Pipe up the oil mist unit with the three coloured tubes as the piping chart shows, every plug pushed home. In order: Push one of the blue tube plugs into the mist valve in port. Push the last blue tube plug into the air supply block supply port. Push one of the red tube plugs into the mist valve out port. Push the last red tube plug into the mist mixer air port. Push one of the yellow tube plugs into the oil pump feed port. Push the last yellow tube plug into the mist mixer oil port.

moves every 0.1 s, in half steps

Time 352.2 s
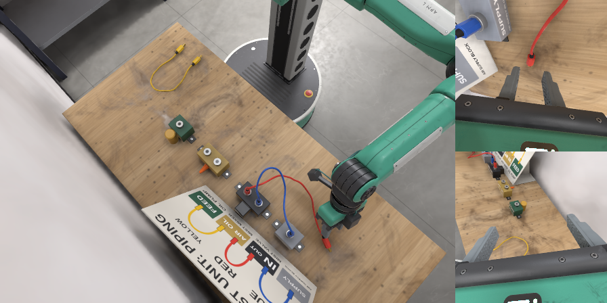C571 R427655417509549413413462469110e385696516 L552717267496592460585524547036e625654350

L501508494
hold
hold
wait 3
L499496504
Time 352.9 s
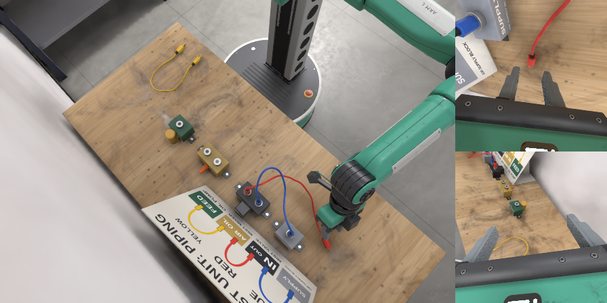C571 R427655417509549413413462469110e385696516 L552718267496591460585524547036e625654349

hold
L499496504
hold
hold
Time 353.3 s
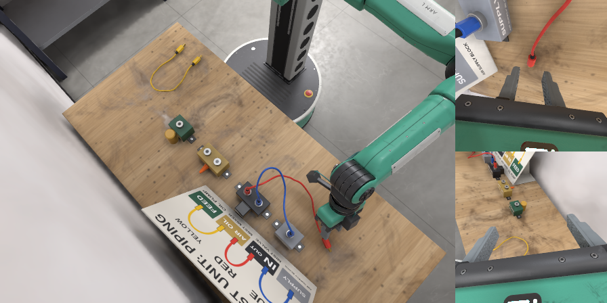C571 R427655417509549413413462469110e385696516 L552718267496591459585524547036e625654349

L500506498500498498500
L501516494
L501522487498498498500
L501526485
